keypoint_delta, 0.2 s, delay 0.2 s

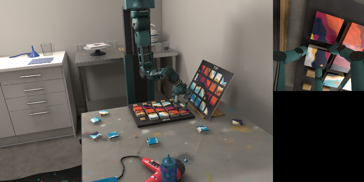R 247 664 1364, 1 100 0, -100 1 2, 58, tips 0 -37 152, 33 19 152, -32 19 152. Base. Camera 705, -2 37 93, 100 6 0

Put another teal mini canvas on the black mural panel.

R500505501485500500514499499t500503500i496497499m504498499 B500500500
